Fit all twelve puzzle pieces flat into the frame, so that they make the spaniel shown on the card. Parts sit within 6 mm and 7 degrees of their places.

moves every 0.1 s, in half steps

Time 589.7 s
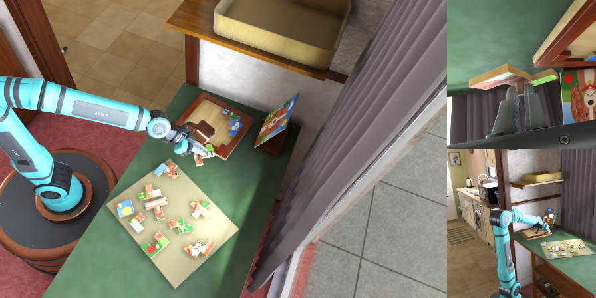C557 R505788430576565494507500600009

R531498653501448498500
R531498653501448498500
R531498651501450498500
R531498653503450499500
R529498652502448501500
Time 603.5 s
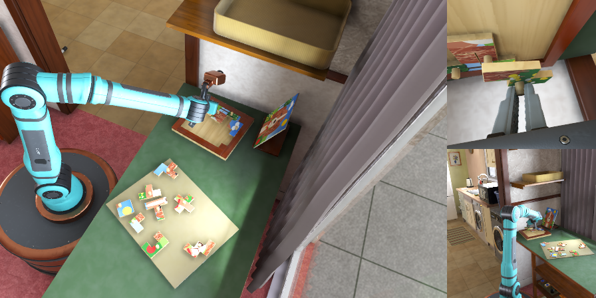C557 R508789496523565573404501530009

R509530582502464501500
R506534555502476501500
R500526530
R498512512500494500500
hold
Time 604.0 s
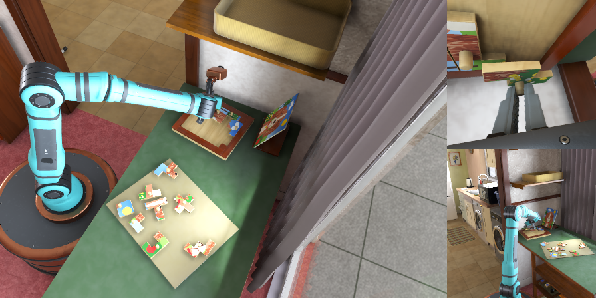C557 R509794505513564576401500516009

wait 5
R499496497
R499496496
hold
hold
hold
hold
R496502499
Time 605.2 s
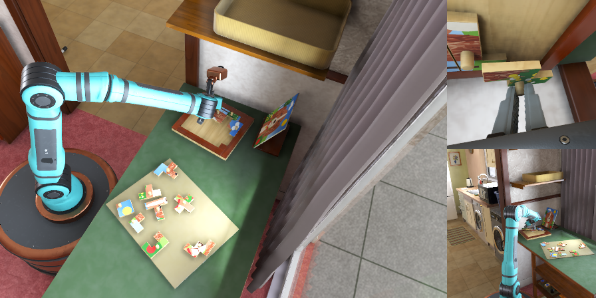C557 R509795505512564575401500516009

R496506499502502501500
R498510499
R498512499
R499512497
R497512497
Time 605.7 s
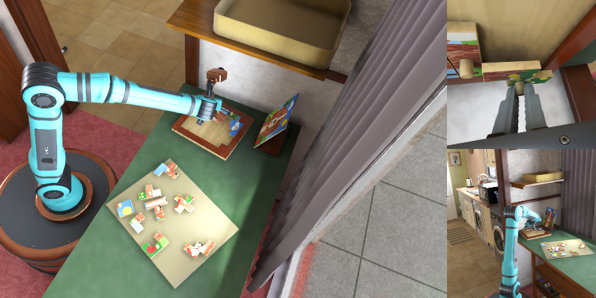C557 R509797505513564576401500517009

R497510497
R498508499
R498506499
R498504499
R498504499
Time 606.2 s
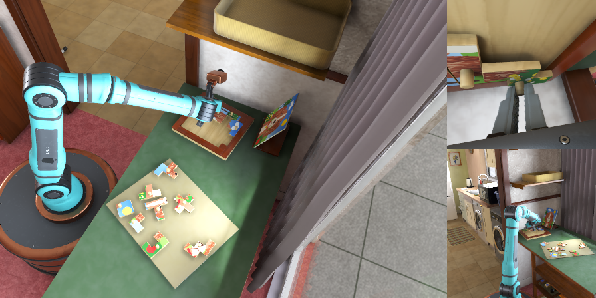C557 R509799505513564576401500517009

R498502499
R498504499
R498508499
R498508499
hold
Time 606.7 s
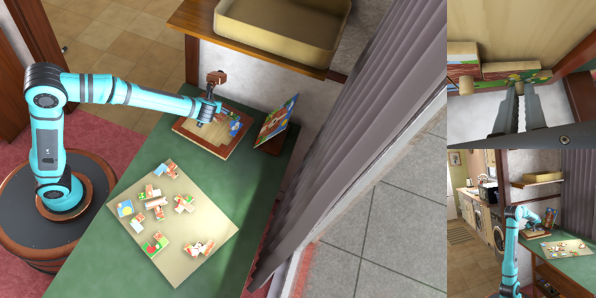C557 R509801505513564576401500517009

hold
hold
hold
R499498497500500500512
hold
hold
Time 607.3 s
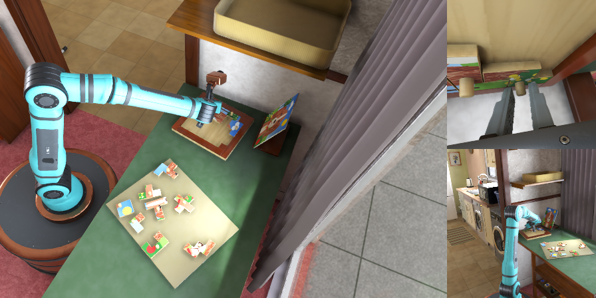C557 R509801505513564576401500517021

hold
R498492499
R499480497500502500500
R497462490
R492438469500506500500
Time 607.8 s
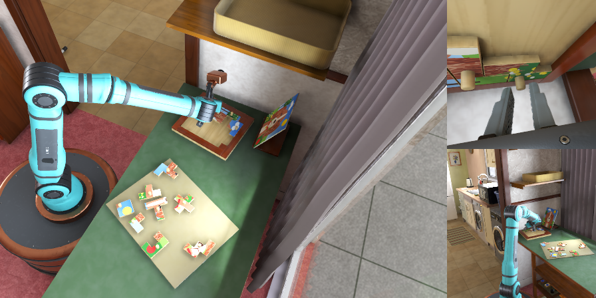C557 R509798505513564575402500517021

R483424445500512500500
R474438412500516500500
R464462386500520500500
R460484367500520500500
R456492359500522500500
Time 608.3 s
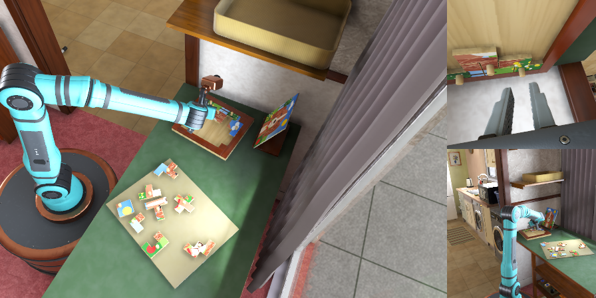C557 R504790488521564574404500527021

R457496358498522499500
R456498355498522499500
R456498355498522499500
R456500355498522499500
R455500357497522501500
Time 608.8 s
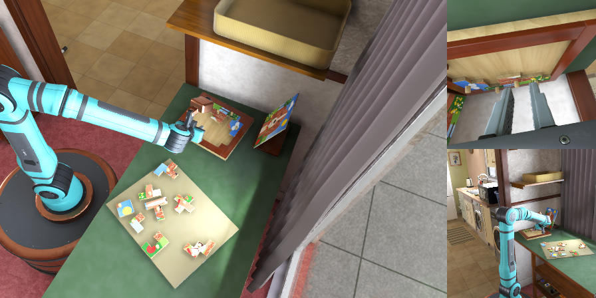C557 R495789457533564570410500543021

R455500357497522501500
R455500357499522502500
R456498355500522500500
R456498355500520500500
R456498355498522499500
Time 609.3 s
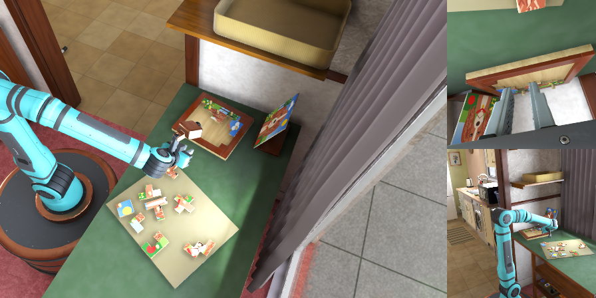C557 R487789429543564564417500555021

R456500355497522501500
R456500355497522501500
R456500355497522501500
R456500355497522501500
R456500355497522501500
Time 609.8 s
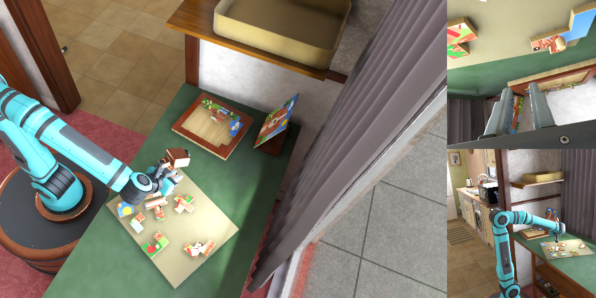C557 R479789403551564558425500566021

R456500355497522501500
R456500355499522502500
R456500355499522502500
R456500355499522502500
R458502356498522499500
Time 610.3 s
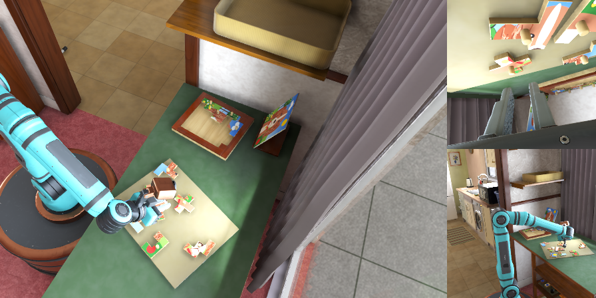C557 R471789375558565550436499576021

R460508354498522499500
R466518356497522501500
R473530361497522501500
R481538374499520502500
R488538400
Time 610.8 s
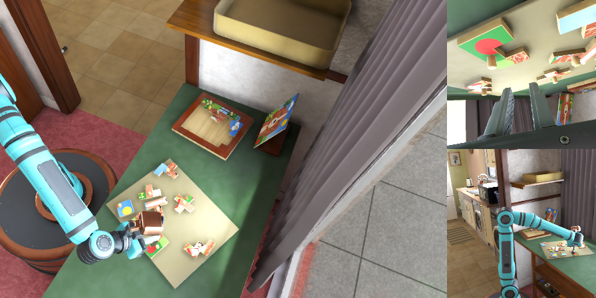C557 R464794345565565540448499586021

R494532428500510500500
R498520459
hold
hold
hold
hold
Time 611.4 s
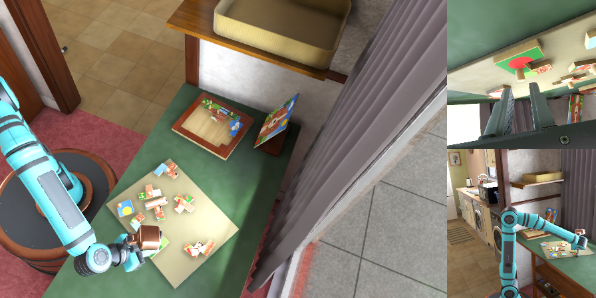C557 R464798337566565538451499587021

hold
hold
R499498504
R498498506
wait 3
R503502503
R504508506
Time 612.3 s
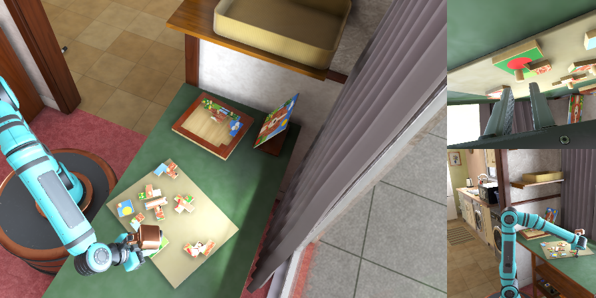C557 R464798338566565537451499587021

R510518508498500499500
R511524510
R511524510
R509520510
hold
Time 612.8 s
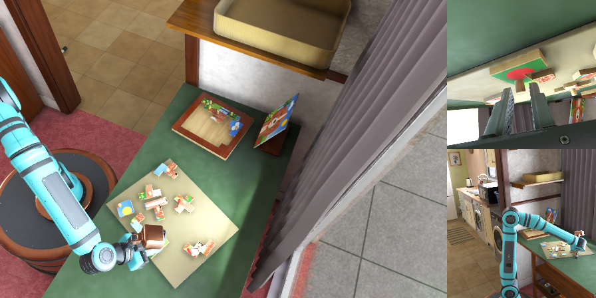C557 R466803339566565537451500587021

hold
R499500502
hold
hold
R499498502499500502478
hold
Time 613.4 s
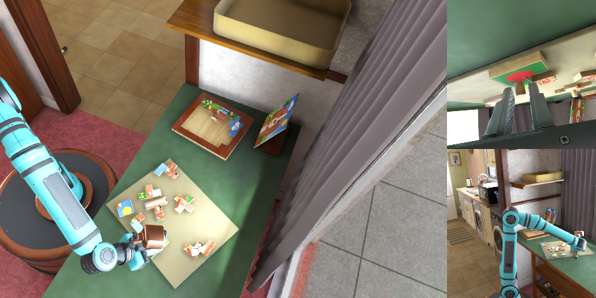C557 R466803340566565537451500587011

hold
hold
R497488501
R497472501
R499446508500506500500
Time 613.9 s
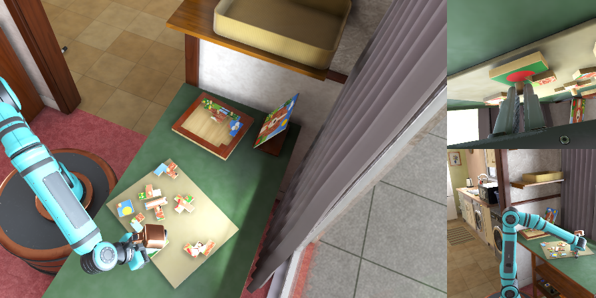C557 R466802340566566537451500587007

R502418518501514498500
R507412547499524497500
R513430583499532497500
R518460617498538499500
R520480634500540500500
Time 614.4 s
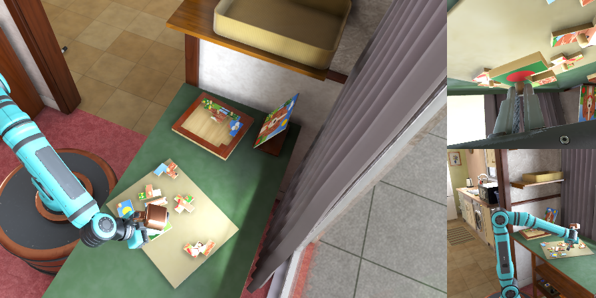C557 R469789353572566524468500595007

R522492641500542500500
R521496643501542498500
R520498641499540497500
R519498634499538497500
R518498623500536500500
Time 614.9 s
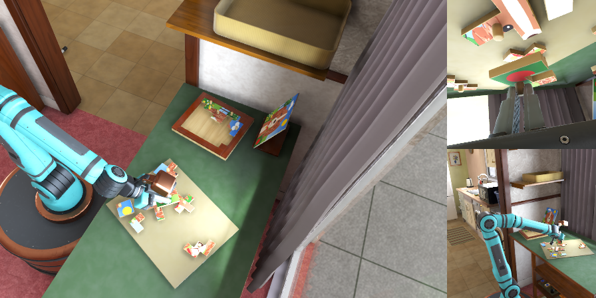C557 R473789377575566505493501600007

R517496603501530498500
R514494588501524498500
R512494574501520498500
R509496571501520498500
R510496569501518498500
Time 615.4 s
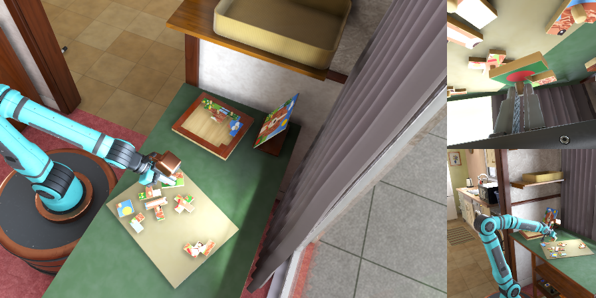C557 R476789396575566490512501599007

R510496567501518498500
R510496567501518498500
R511498565500520500500
R510498569500520500500
R513496579500524500500
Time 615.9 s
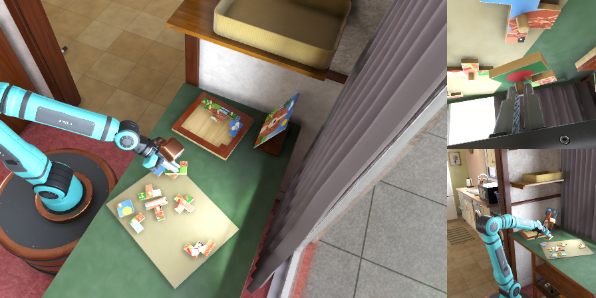C557 R479789410573566481525501597007

R515496590501526498500
R517496603501530498500
R520496617501534498500
R521494628501538498500
R522496637501540498500
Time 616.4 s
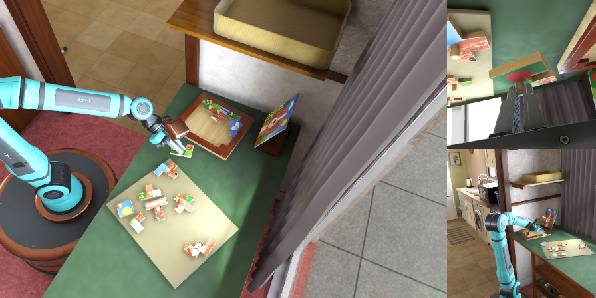C557 R482789431567566465546501589007

R522496641501542498500
R521498643500542500500
R520504641500540500500
R519514634500538500500
R516526612500532500500
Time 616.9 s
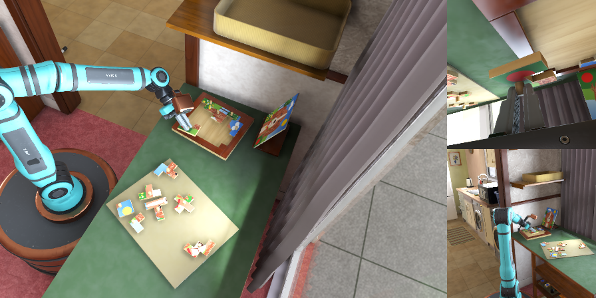C557 R486789456557565449566500575007

R512534581500524500500
R507530547502514501500
R501520522
hold
hold
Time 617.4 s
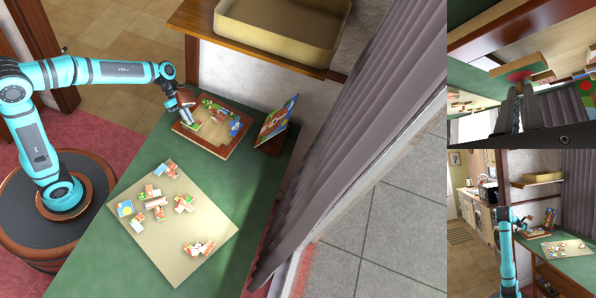C557 R488795467551565444574500567007

hold
hold
R498496499500502500500
hold
R499500497
R499504497
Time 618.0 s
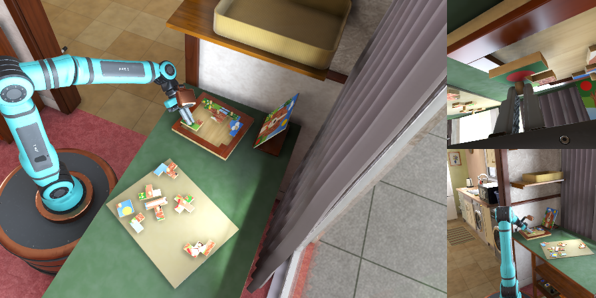C557 R488795467550566444575500567007

R498508495
R498512495
R498512495
R499514497
R499512497
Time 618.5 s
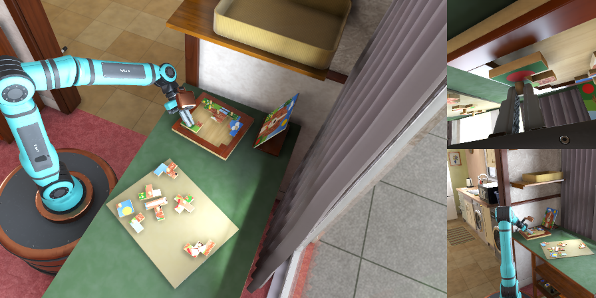C557 R488798467550565444575500567007

R498510499
R496508499
R496508499
R496508499
R497510497
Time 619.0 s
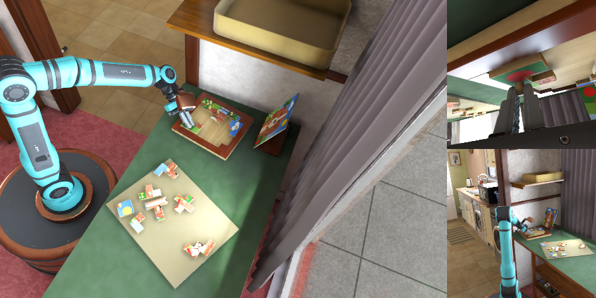C557 R488800467550565444575500567007

R497510497
R497508497
hold
hold
hold
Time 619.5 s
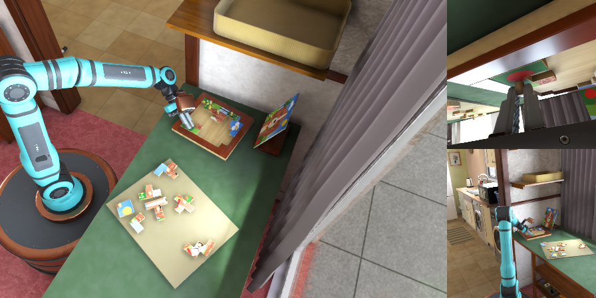C557 R488801467551565444575500567007

R498498499500500500515
hold
hold
hold
R498492499
R496480501
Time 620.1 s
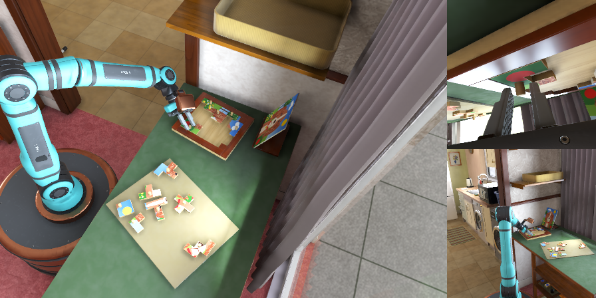C557 R488801467550565444575500567022

R492460497500502500500
R486434486500504500500
R477426464500506500500
R467440427500508500500
R460464392500512500500
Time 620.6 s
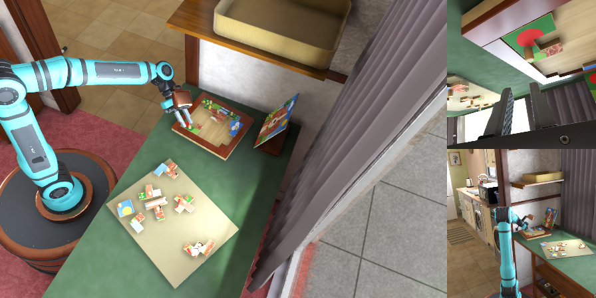C557 R484790460548565442577500564022

R456484372500512500500
R455494363500514500500
R455496363498512499500
R454496361498514499500
R454498361498514499500
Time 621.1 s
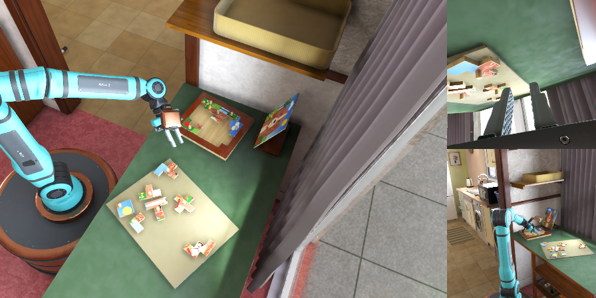C557 R476789434543565438582500557022

R454498361498514499500
R454498361498512499500
R456500361498512499500
R458502362500512500500
R460508361500514500500
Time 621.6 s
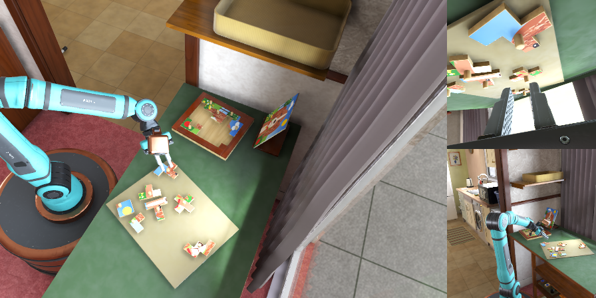C557 R468790406538565434587500550022

R462516361500514500500
R468524363498514499500
R473532372498512499500
R479534386498510499500
R484530412498508499500
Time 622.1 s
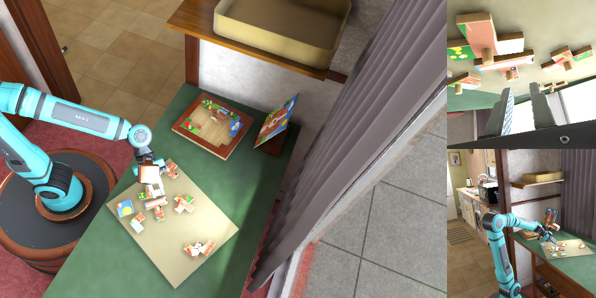C557 R462796381532565432590500543022

R490520439
R495512466
hold
hold
hold
hold
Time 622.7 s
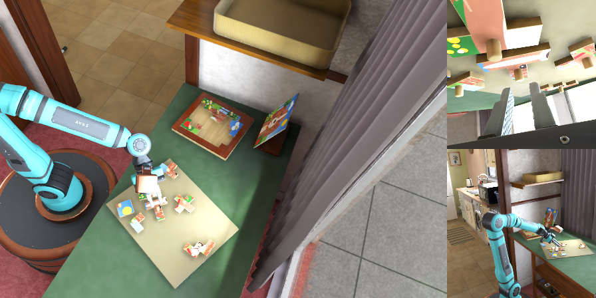C557 R461798375531565431591500541022

hold
hold
R498498499
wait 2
R499502497
R502508494
R503518491
R505526487
R505526487
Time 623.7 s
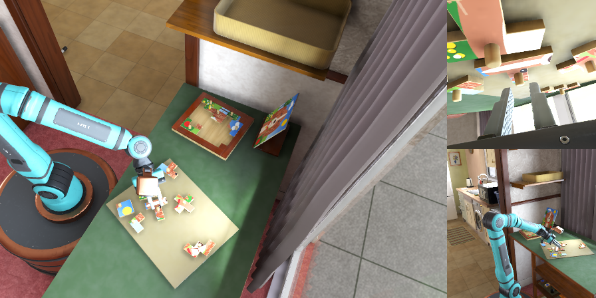C557 R462800374531565431591500541022

R504520489
R502512494
hold
hold
hold
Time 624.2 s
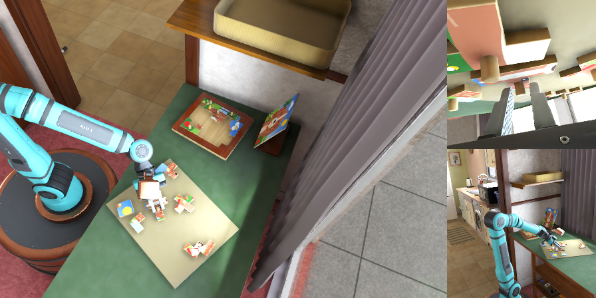C557 R463803372531565431591500541022

R498498499500500500478
hold
hold
hold
R498496499
R498482499
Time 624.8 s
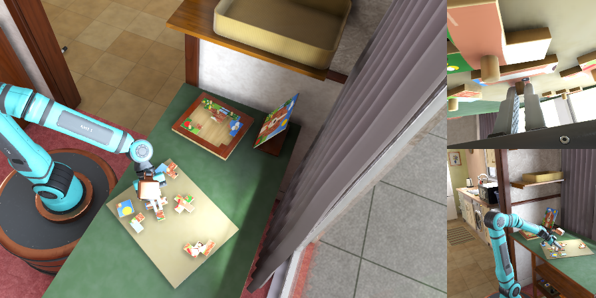C557 R463803372531565431591500541008

R497464501500496500500
R502438507500488500500
R507420515500476500500
R520424533500464500500
R532442554500456500500
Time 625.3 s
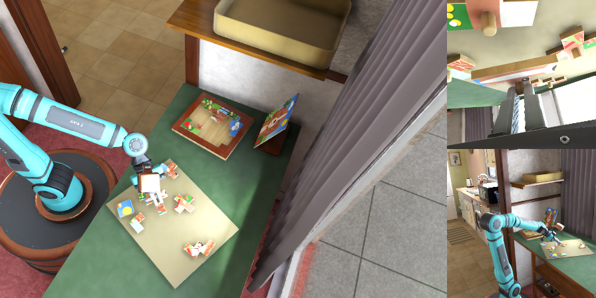C557 R465792375540565435585501553008

R545466571500450500500
R550482581501450498500
R552492586501448498500
R552496588501448498500
R553498591501448498500
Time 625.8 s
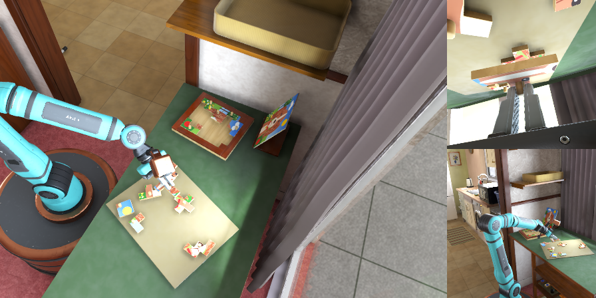C557 R475789391559565452562501578008

R553498591501448498500
R553498591501448498500
R552500588502448501500
R552500588502448501500
R552500588502448501500
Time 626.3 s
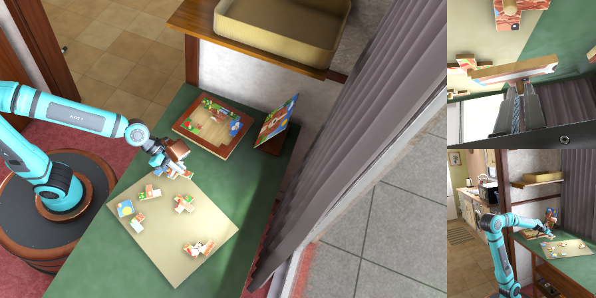C557 R485789408572565475532501595008

R553498589501448498500
R552496588501448498500
R550498586501450498500
R547498582503452499500
R547498582503454499500
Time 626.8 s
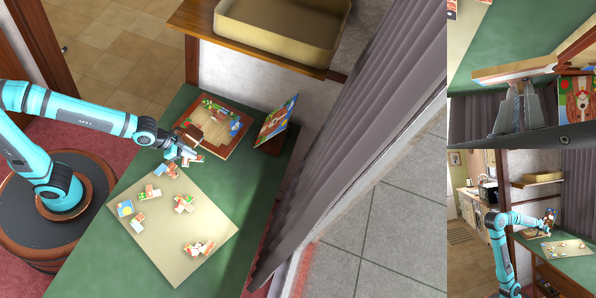C557 R495789425576565501498501600008

R545498582503454499500
R547498584501454498500
R548498587501452498500
R550498588503450499500
R551498590503448499500
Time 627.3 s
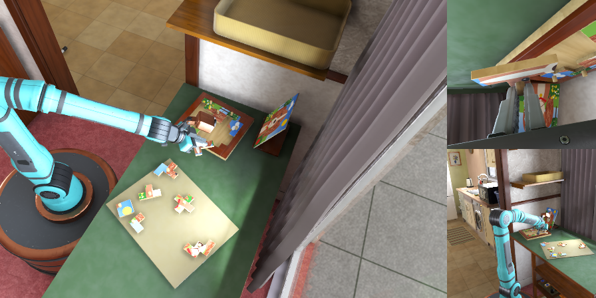C557 R505789441572565524467501594008

R551496590503448499500
R551496590502448501500
R551498590502448501500
R549498589502448501500
R549500589502446501500
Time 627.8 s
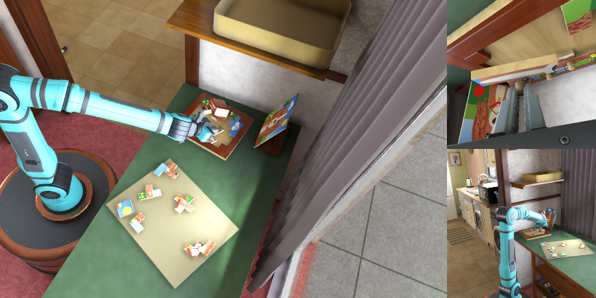C557 R514789457561566545440501580008

R549500589503448499500
R548506587503448499500
R545514584502452501500
R539524571502458501500
R528532554502470501500
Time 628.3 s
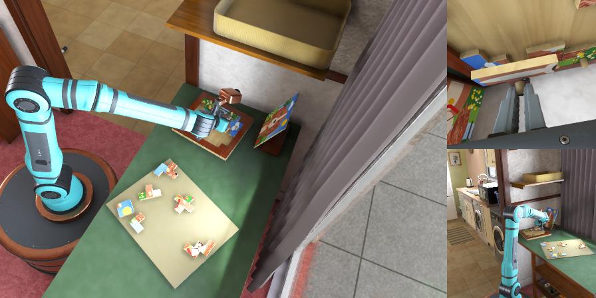C557 R524792475541565564415501553008

R518528534502480501500
R507518517
hold
hold
hold
hold
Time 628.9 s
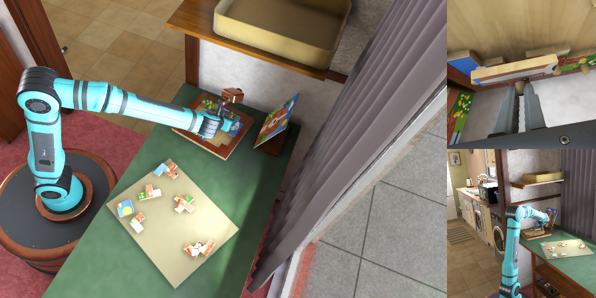C557 R526795478536565567412500548008

hold
hold
R499496497
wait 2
R499500497
R499504497
R498508499500502500500
R498512499
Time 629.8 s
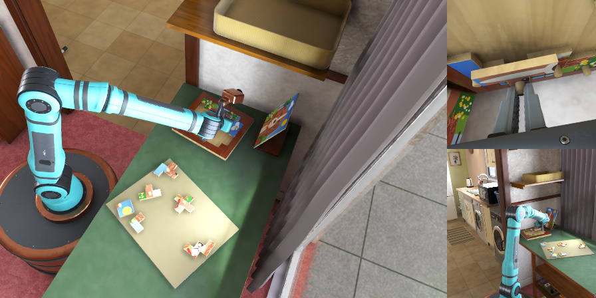C557 R526796478536565567412500548008

R498512499
R498514499
R498512499
R498510499
R498506499
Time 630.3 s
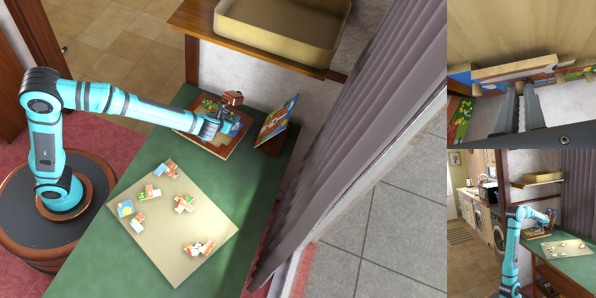C557 R526799478537565566413500549008

R498506499
R498506499
R498508499
R499510502
hold
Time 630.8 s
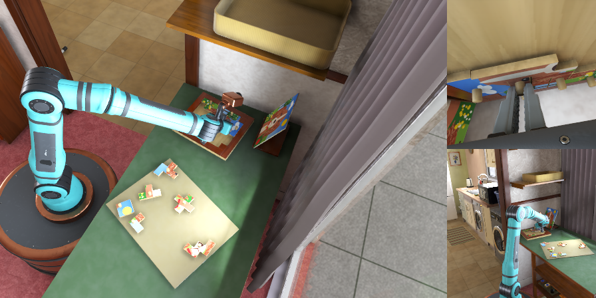C557 R526801478537565566413500549008

hold
hold
hold
R498498499500500500513
hold
hold
